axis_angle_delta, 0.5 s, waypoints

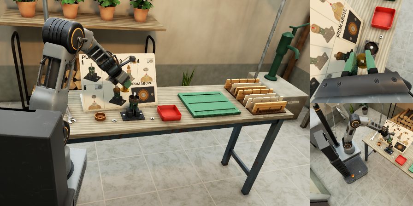R 531 -231 193, 42 -51 -75, -77 -63 0, 24. Base. Camera -586 -261 778, 85 -10 -52, -4 -99 12

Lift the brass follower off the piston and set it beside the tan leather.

position: 0.0 5.8 -10.1; rotation: 0.12 0.05 0.99 4.3; gripper: 1.9
base: 0.0 0.0 0.0
